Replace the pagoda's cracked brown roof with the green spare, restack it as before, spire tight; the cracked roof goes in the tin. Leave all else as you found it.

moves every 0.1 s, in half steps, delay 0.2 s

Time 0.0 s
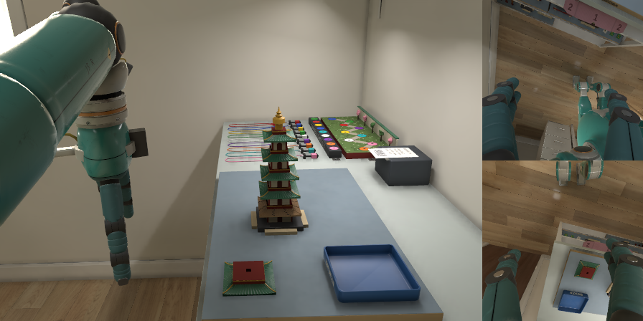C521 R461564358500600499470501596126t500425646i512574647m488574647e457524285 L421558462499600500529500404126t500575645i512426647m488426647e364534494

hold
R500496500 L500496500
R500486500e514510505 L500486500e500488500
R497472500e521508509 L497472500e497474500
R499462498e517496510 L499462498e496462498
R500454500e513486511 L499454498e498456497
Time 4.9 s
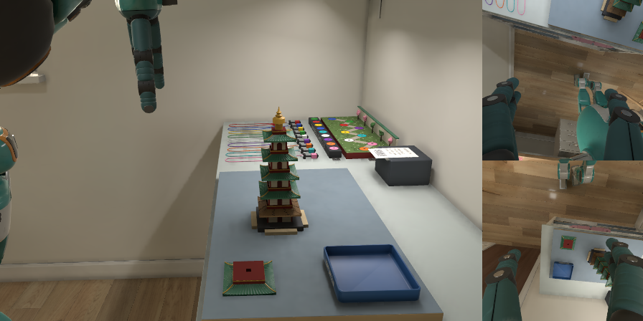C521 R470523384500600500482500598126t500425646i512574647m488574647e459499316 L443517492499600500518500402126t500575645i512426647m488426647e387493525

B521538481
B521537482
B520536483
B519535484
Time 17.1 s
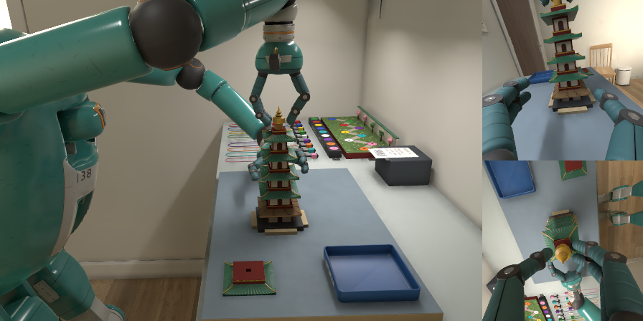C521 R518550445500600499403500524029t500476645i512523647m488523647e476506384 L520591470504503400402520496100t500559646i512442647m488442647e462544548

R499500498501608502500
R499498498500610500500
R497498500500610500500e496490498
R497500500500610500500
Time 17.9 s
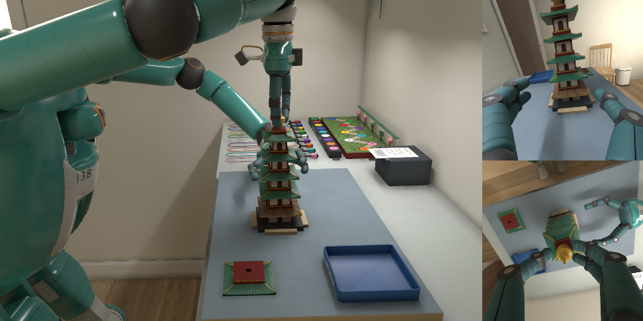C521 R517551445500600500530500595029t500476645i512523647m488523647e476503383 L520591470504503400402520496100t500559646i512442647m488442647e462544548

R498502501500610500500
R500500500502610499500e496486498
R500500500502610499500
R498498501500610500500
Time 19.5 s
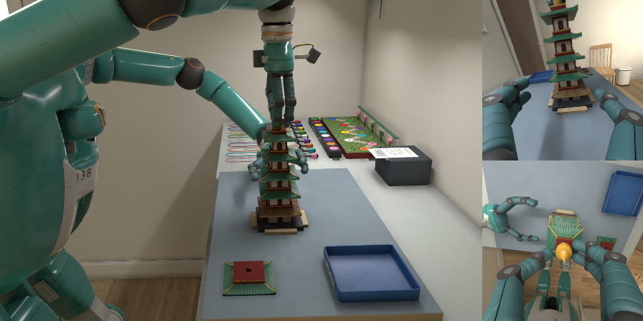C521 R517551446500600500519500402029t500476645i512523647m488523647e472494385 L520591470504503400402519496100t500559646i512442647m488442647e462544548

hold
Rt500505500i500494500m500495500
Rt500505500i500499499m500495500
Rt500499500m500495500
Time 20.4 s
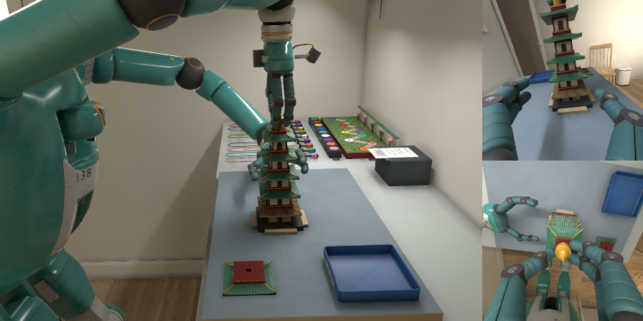C521 R517551446500600500519500402018t500481646i512518646m488514647e472493385 L520591470504503400402520496100t500559646i512442647m488442647e462544548

R500498500500454500500
R500498500500414500500
R499498498500396500500e504510495
R499498498500392500500
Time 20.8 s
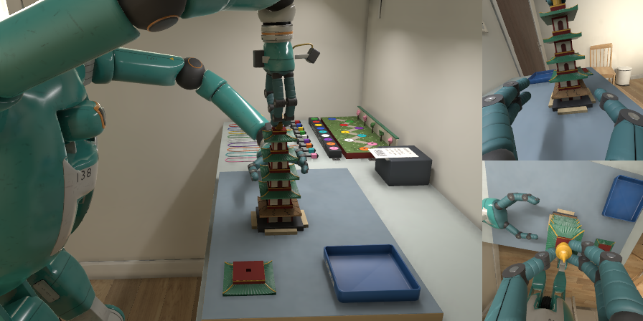C521 R517551446500600500533500406014t500484645i512517646m488513646e473494385 L520591470504503400402520496100t500559646i512442647m488442647e462544548

R499498498500390500500
R499498498500390500500t500526486i500477490m500482491
R499498498500390500500t500529484i500474489m500480490e503508498
R500498500500390500500t500531482i500473488m500479489
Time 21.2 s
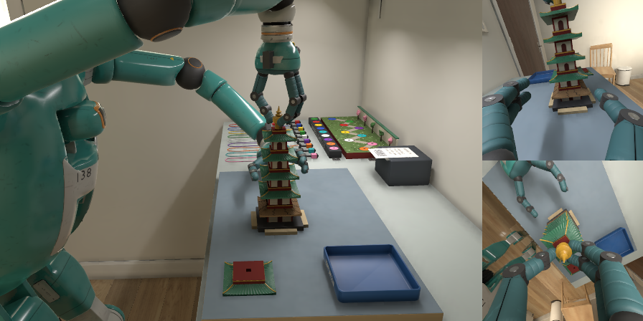C521 R517551445500600500590500457014t500484645i512517646m488513646e474497384 L520591470504503400402520496100t500559646i512442647m488442647e462544548

R500498500499390498500t500532481i500472487m500478489
R500500497499390498500
R500500497498390501500e503510500
R502500499498392501500
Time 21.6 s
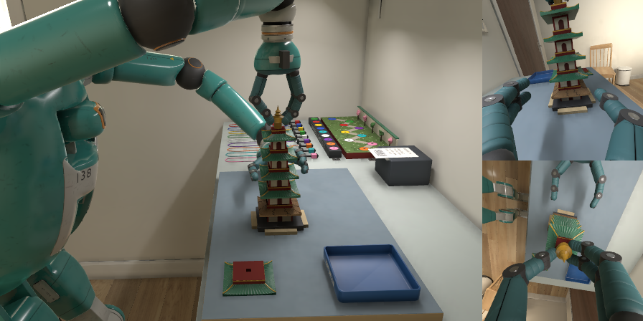C521 R517551445500600501593500537013t500484645i512517646m488513646e475500383 L520591470504503400402520496100t500559646i512442647m488442647e462544548

R500498500497392500500
R500498500499390498500e503508500
R501498502500390500500
R503498500498390501500e500506503
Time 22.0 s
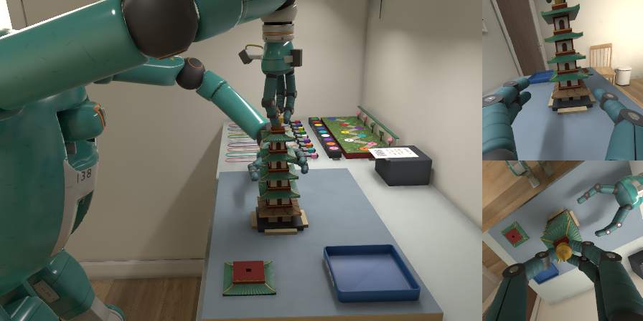C521 R517551445500600500528500596013t500484645i512517646m488513646e476503383 L520591470504503400402520496100t500559646i512442647m488442647e462544548

R502500499497390500500
R501498502499390498500
R501500502500390500500e501506502
R503500500499390498500
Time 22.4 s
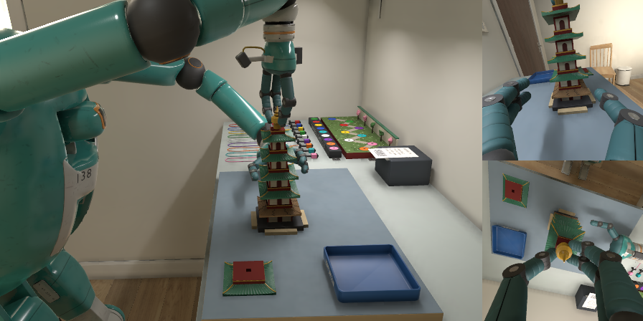C521 R517551445500600500449500586013t500484645i512517646m488513646e476505384 L520591470504503400402520496100t500559646i512442647m488442647e462544548

R500498500499392498500
R498498501499390498500
R500500503499390498500e501504502
R501500502499390498500
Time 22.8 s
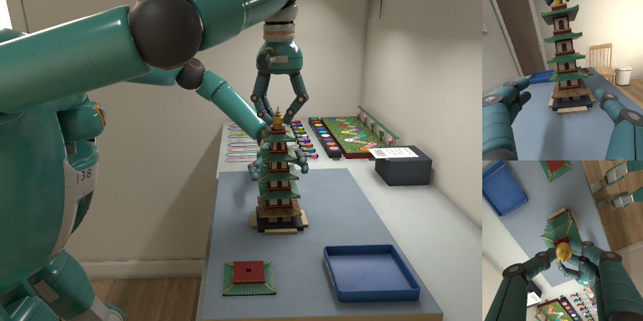C521 R517550445500600500402500522013t500484645i512517646m488513646e477507384 L520591470504503400402520496100t500559646i512442647m488442647e462544548

R500498503500390500500
R498498501500398500500e501500502
R498498501499436498500
R500498500
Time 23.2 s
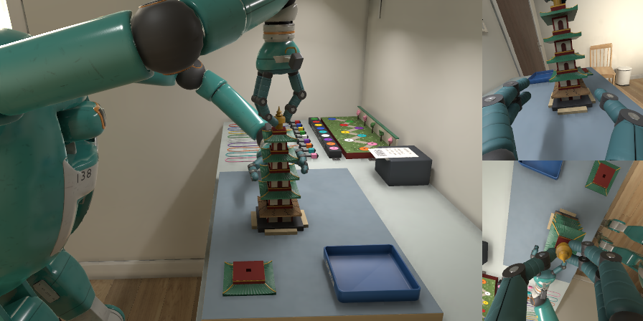C521 R517551446500600500417500444013t500484645i512517646m488513646e477508384 L520591470504503400402520496100t500559646i512442647m488442647e462544548

R501498502500496500500
hold
hold
hold
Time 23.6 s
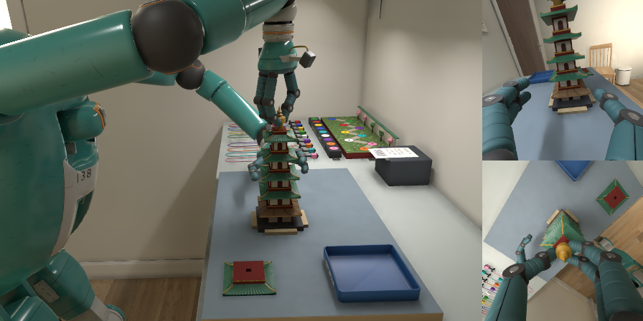C521 R517551446500600499429500429013t500484645i512517646m488513646e477507385 L520591470504503400402520496100t500559646i512442647m488442647e462544548

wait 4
R500496500t500517493i500485495m500488495
Rt500501500i500499500m500499500
Rt500499500i500501500m500501500
Rt500498500i500503500m500503500
Rt500497499i500503499m500503499
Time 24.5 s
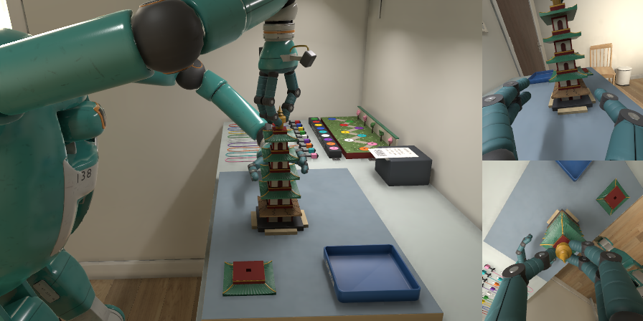C521 R518550446500600499429500429016t500483645i512518647m488514646e477507385 L520591470504503400402520496100t500559646i512442647m488442647e462544548

Rt500496500i500504500m500507500
Rt500495500i500503500m500508500
Rm500508500
Rt500498500m500503500
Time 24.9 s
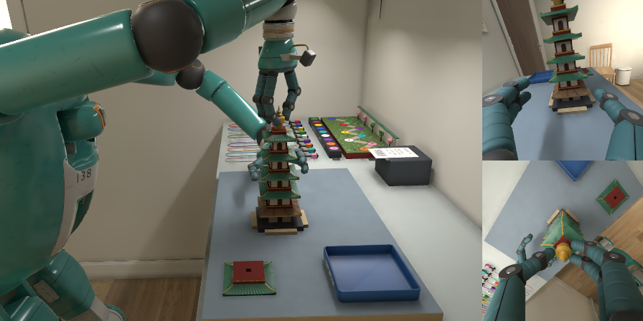C521 R518550446500600500429500429024t500479645i512521647m488519646e477507385 L520591470504503400402520496100t500559646i512442647m488442647e462544548

hold
Rm500499501
hold
R499500498500524500500
R499500498500568500500
R502500499502598499500
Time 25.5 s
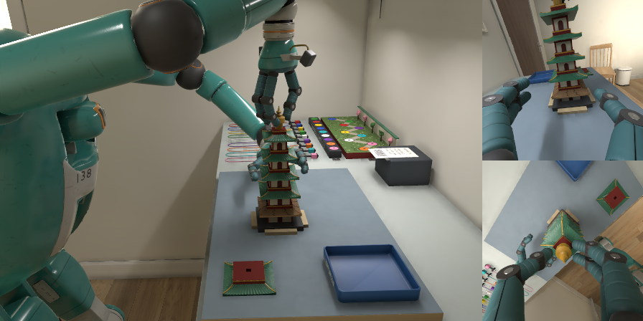C521 R518550446500600500428500431029t500476645i512522647m488523647e477507385 L520591470504503400402520496100t500559646i512442647m488442647e462544548

R502500499502606499500e499492498
R499500498501608502500
R499500498501610502500
R500502497500610500500e497490500
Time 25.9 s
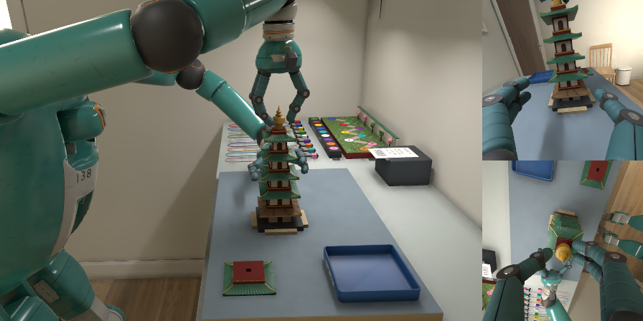C521 R518550445500600500400500494029t500476645i512522647m488523647e476506384 L520591470504503400402520496100t500559646i512442647m488442647e462544548

R500500497500608500500
R499498498500608500500
R499502498501608502500e498492497
R497500500502610499500
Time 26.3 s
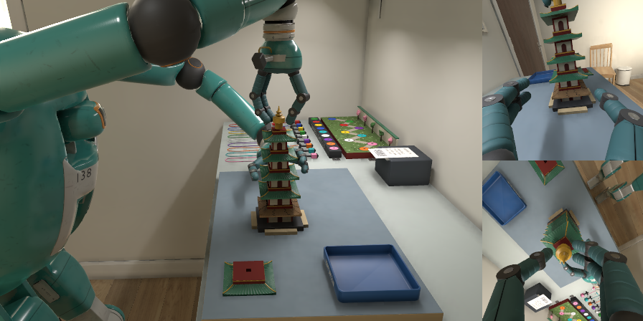C521 R518550445500600499421500561029t500476645i512522647m488523647e476505384 L520591470504503400402520496100t500559646i512442647m488442647e462544548

R497498500500610500500
R497500500500608500500
R498500501500608500500e495490496
R500500500502610499500
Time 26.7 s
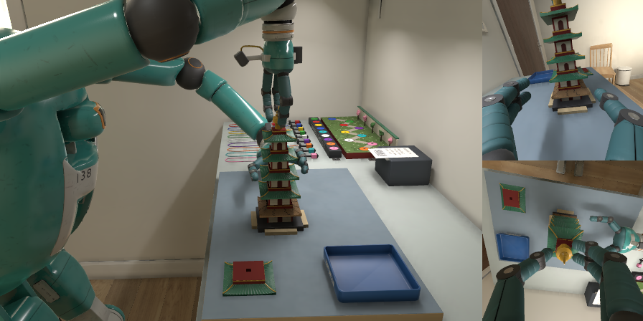C521 R517550445500600500490500599029t500476645i512522647m488523647e476503383 L520591470504503400402520496100t500559646i512442647m488442647e462544548

R498500501503610500500e496486498
R498500501501608502500
R498498501501608502500
R498502501500608500500e496486501
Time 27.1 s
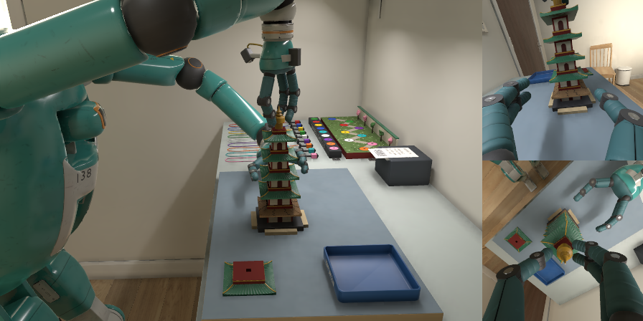C521 R517550445500600500572500569029t500476645i512522647m488523647e475500383 L520591470504503400402520496100t500559646i512442647m488442647e462544548

R500500503500608500500
R500498503500610500500
R501500502500610500500
R501500502502608499500e494482502
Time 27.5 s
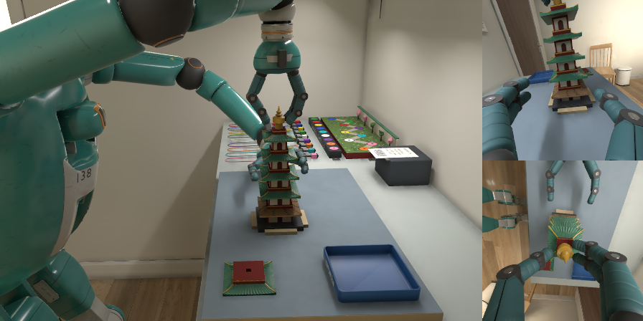C521 R517550445500600500600500495029t500476645i512522647m488523647e474498384 L520591470504503400402520496100t500559646i512442647m488442647e462544548

R501500502502608499500
R500500500500608500500
R501500502500610500500
R501500502500586500500e494490502
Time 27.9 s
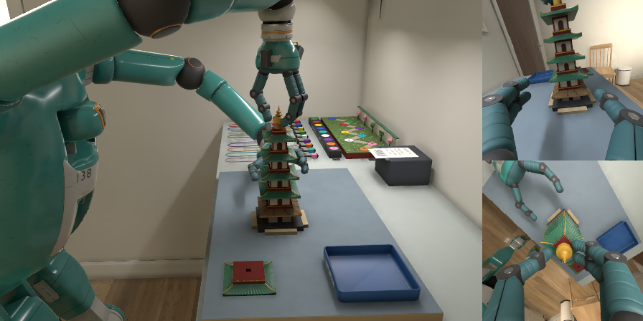C521 R517550446500600500565500424029t500476645i512522647m488523647e473495385 L520591470504503400402520496100t500559646i512442647m488442647e462544548

R500500500500542500500
hold
hold
hold
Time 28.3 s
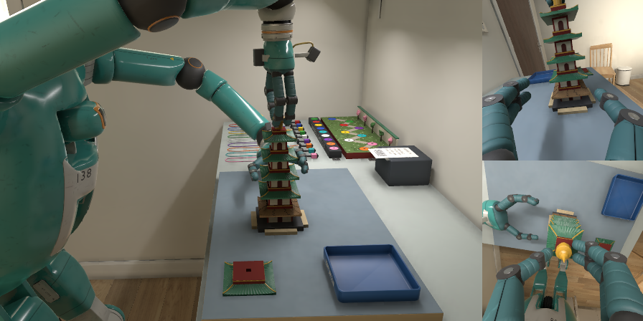C521 R517550446500600500522499402029t500476645i512522647m488523647e473494385 L520591470504503400402520496100t500559646i512442647m488442647e462544548

hold
hold
R500502500
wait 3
Rt500504500i500495500m500494500
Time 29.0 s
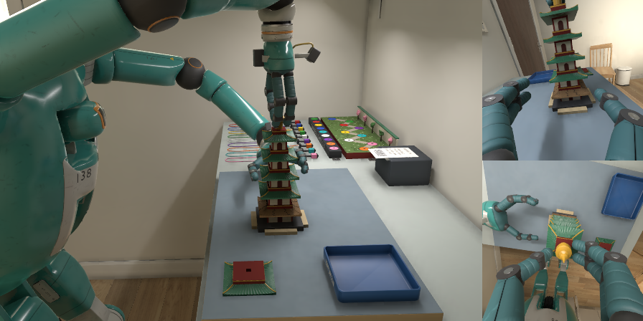C521 R517550446500600500522500402029t500476645i512522647m488523647e473494385 L520591470504503400402520496100t500559646i512442647m488442647e462544548

hold
Ri500495500m500494500
Rt500504501i500495500m500494500
Rt500504501i500498500m500494500
Rt500505500i500500499m500494499
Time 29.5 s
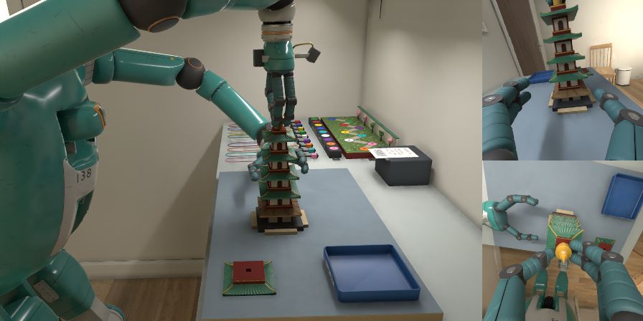C521 R517550446500600500522499402020t500480645i512518647m488517647e473494385 L520591470504503400402520496100t500559646i512442647m488442647e462544548

Rt500506497i500494498m500495498
Rt500518491i500484494m500486494
Rt500524487i500479491m500481491
Ri500480492
R500498500500476500500t500523489i500480492
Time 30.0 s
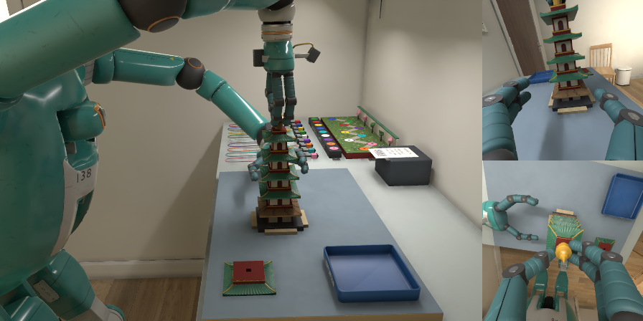C521 R517551446500600500522499402015t500483645i512517646m488514647e473494385 L520591470504503400402520496100t500559646i512442647m488442647e462544548

R500498500500432500500m500482492
R499498498500402500500t500524488i500479492e504508495
R497498500500394500500i500479491m500481491
R497498500500392500500t500525487i500478491
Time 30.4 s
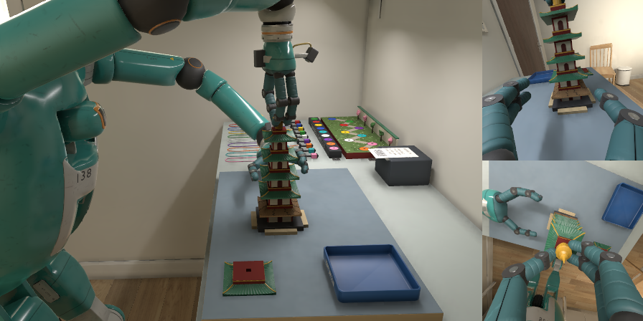C521 R517551446500600500544499410014t500484645i512516646m488513646e473495385 L520591470504503400402520496100t500559646i512442647m488442647e462544548

R499498498500390500500m500480491e504512495
R500498497500390500500t500527485i500476489m500479490
R500498497498392501500t500530483i500474488m500476488
R499500498498392501500t500531482i500473487e504512499
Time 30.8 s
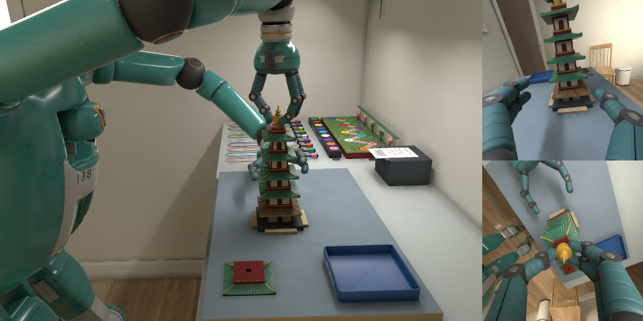C521 R517550446501600500595500469014t500484645i512516646m488513646e474498384 L520591470504503400402520496100t500559646i512442647m488442647e462544548

R500498500500392500500
R500498500500392500500m500476488
R502498499498390501500e502508503
R502500499498390501500
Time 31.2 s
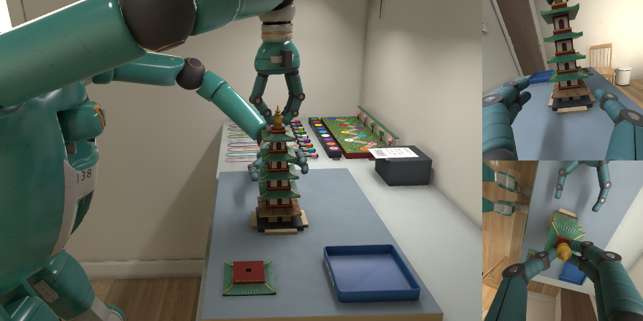C521 R517550445500600500588500548014t500484645i512516646m488513646e475501383 L520591470504503400402519496100t500559646i512442647m488442647e462544548

R502498499500392500500
R502498499499392498500e501506502
R500498500497390500500
R500498500497390500500
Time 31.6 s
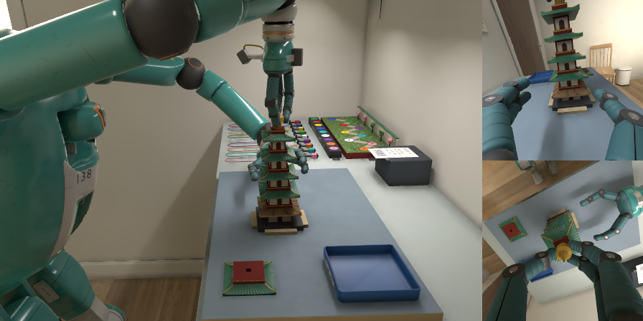C521 R517550445500600501517499599014t500484645i512516646m488513646e476503383 L520591470504503400402520496100t500559646i512442647m488442647e462544548

R501502502498392501500e502508503
R503498500500392500500
R503498500499390498500
R500498500499390498500e501504502
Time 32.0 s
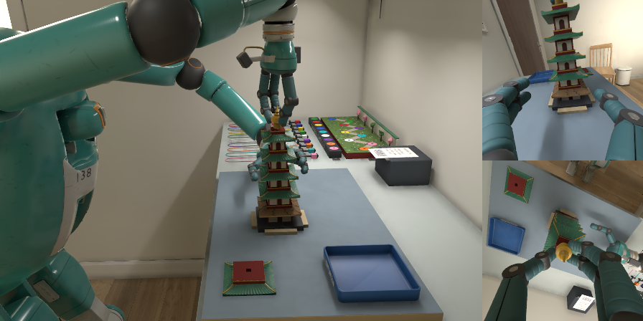C521 R517550445499600500440500580014t500484645i512516646m488513646e476505384 L520591470504503400402519496100t500559646i512442647m488442647e462544548

R500498503499392498500
R500498503499392498500
R500500503500390500500e501504502
R501498502500390500500
